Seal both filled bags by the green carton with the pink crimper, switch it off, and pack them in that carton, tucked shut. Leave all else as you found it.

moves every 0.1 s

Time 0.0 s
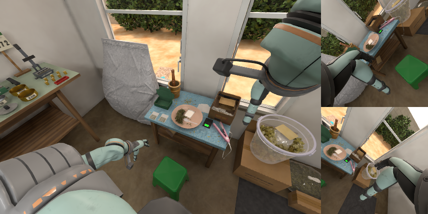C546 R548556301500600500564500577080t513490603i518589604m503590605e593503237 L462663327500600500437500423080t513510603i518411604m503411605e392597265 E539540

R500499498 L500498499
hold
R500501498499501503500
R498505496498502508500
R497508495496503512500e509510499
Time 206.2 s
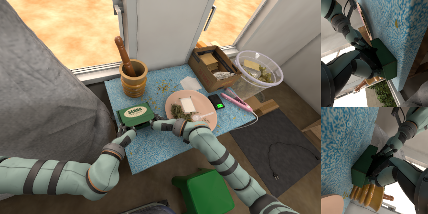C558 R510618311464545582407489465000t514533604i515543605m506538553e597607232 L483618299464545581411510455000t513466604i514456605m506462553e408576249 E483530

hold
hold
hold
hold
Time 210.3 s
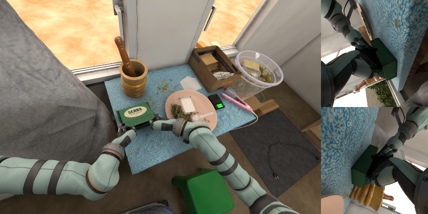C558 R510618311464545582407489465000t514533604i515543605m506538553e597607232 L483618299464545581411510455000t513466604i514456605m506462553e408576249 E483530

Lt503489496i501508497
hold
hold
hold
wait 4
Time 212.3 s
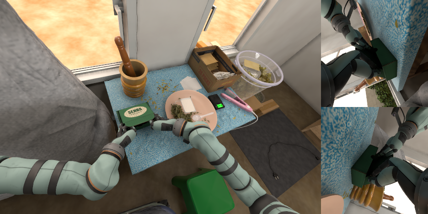C558 R510618311464545582407489465000t514533604i515543605m506538553e597607232 L483618299464545581411510455000t513466604i514456605m506462553e408576249 E483530

hold
hold
hold
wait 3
Lt501493498i501506498
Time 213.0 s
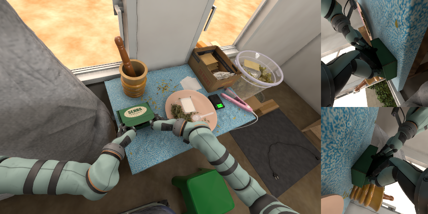C558 R510618311464545582407489465000t514533604i515543605m506538553e597607232 L483618299464545581411510455000t513466604i514456605m506462553e408576249 E483530

Lt500498500i500501500
Lt500501500i500499500
Lt500501500i500499500
Lt501502499i500498499
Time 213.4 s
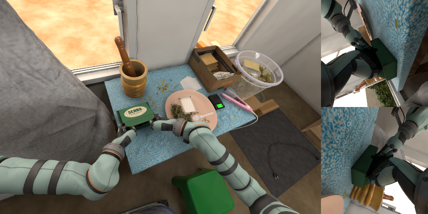C558 R510618311464545582407489465000t514533604i515543605m506538553e597607232 L483618299464545581411510455000t513468605i514455605m506462553e408576249 E483530

Lt501502500i500497500
Lt501507500i499493500m500500502
Lt500507500i499493501m500503504
Li499495500m500500504
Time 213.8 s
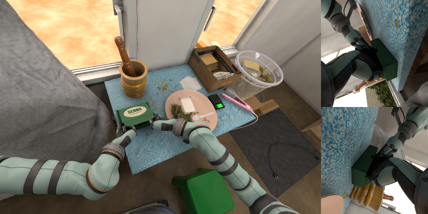C558 R510618311464545582407489465000t513533604i514543605m506538553e597607232 L483618299464546581411510455005t513473605i513449605m506463555e408576249 E483530

Lt500502500m500502504
Lm500500506
Lt500499500
hold
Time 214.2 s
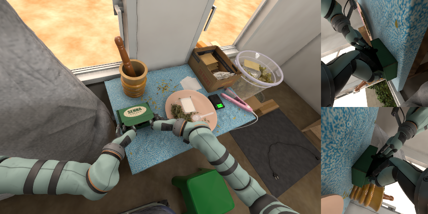C558 R510618311464545581407489465000t513533604i514543605m506538553e597607232 L483618299464545581411510455007t513475605i513447605m506464561e408576249 E483530

hold
hold
hold
L501496496
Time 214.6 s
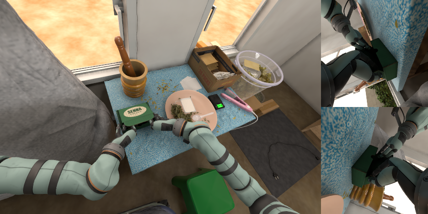C558 R510618311464545581407489465000t513533604i514543605m506538553e597607232 L483618299464545581411510455007t513475604i513447605m506464562e408576249 E483530

L505491485
L509486475e504508496
L511484472e506510496
L510483473t500504500i500496500e506512495
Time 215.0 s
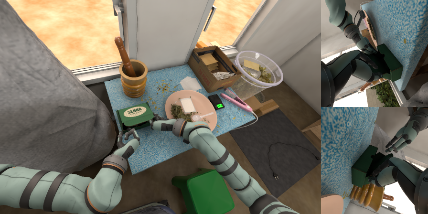C558 R510618311464545582407489465000t513534604i514543605m506538553e597607232 L487612289464546581411510455007t513475604i513446605m506464562e410580248 E483530

L509480473t500510500i500490500e506513494
L505475478500499499500t500515500i500485500e505510495
L497467489499497497500t500517500i500483500e500503497
L492464499497494495500t499500500i500501500e498500499
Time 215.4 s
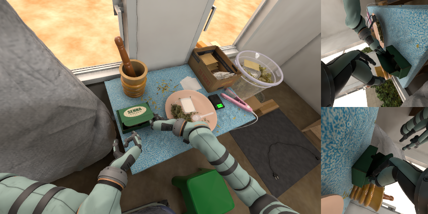C558 R510618311464545581407489465000t513534604i514543605m506538553e597607232 L488600282463548579413512452031t513490605i513430605m506464562e411584245 E483530

L494475505494491492500t500501500i500501500
L498488508492489489500t500504500i500496500
L500495510492488488500t500511500i500489500
L501498511492488489500
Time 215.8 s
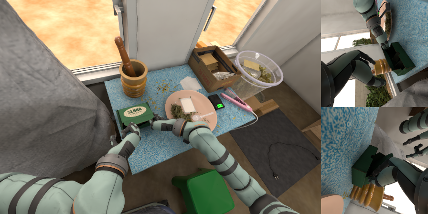C558 R510618311464545581407489465000t513534604i514543605m506538553e597607232 L487596285460562567423518438034t513493605i513428606m506464562e415589243 E483530

L501499510492488489500
L501500510492488488500e513510497
L501501511492489488500
L501501511492489489500
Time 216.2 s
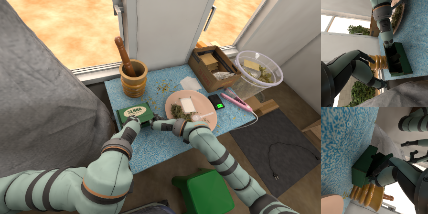C558 R510618311464545581407489465000t513534604i514543605m506538553e597607232 L487597290462579549441520422042t513499605i513423606m506464562e422594241 E483530

L501500510492488489500
L501501510492488489500
L501501511492488489500
L500501511492488488500
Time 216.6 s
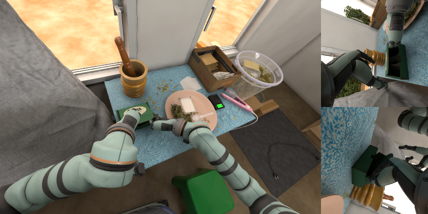C558 R510618311464545581407489465000t513534604i514543605m506538553e597607232 L488599295470590530461517410042t513499605i513423606m506464562e431599239 E483530

L500501510493489488500
L500501510492489489500e514502500
L500501510492488489500e510498505
L500501510492488489500e505495508
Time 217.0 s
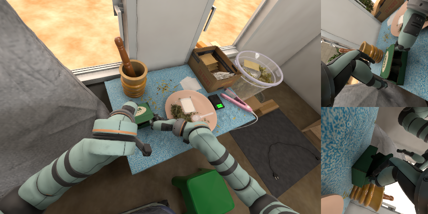C558 R510618311464545581407489465000t513534604i514543605m506538553e596607232 L489600299483598514480510402042t513499605i513423606m506464562e437600239 E483530

L499501511492489489500e502494509
L499501511492489488500e499492510
L500501510492488488500e498492510
L500501510492488489500e497491510
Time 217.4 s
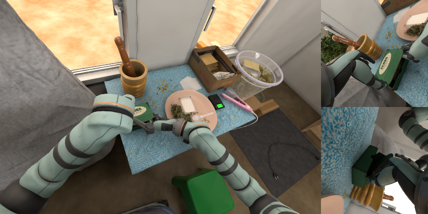C558 R510618311464545581407489465000t513534604i514543605m506538553e597607232 L489602304499600499499499400042t513499605i513423606m506464562e438597243 E483530

L499501510492488489500e495490510
L499502510492488488500e493490510
L499502510492489488500e497494507
L499502510492489488500e504497504
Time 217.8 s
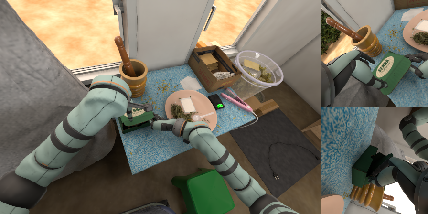C558 R510618311464545581407489465000t513534604i514543605m506538553e597607232 L490603308518597487516484403042t513499605i513423606m506464562e437594247 E483530

L500502509492489489500e501495504
L500502509492488489500e494491507
L499502509492488488500e496494506
L499503509492488488500
